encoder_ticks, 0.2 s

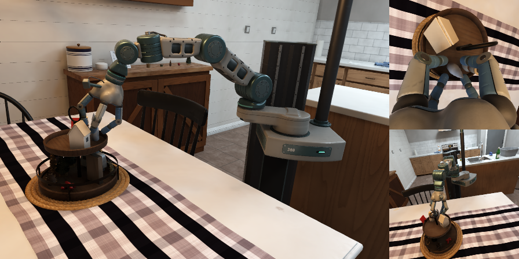R joints 101 -42 49 51 12 56 98, 311 -706 203, 11 -39 -92, -97 -22 -2, 48, tips 0 -32 157, 32 0 158, 0 35 157, -33 0 158. Torso joints 561. Camera 1236 -349 544, -94 -3 -34, -5 100 6
3193,1567,2606,2630,2181,2689,3160,48,0,-32,157,32,0,158,0,35,157,-33,0,158,561

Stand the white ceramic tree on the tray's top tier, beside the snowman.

3189,1572,2602,2626,2183,2696,3157,44,0,-31,157,31,0,158,0,31,158,-31,0,158,562
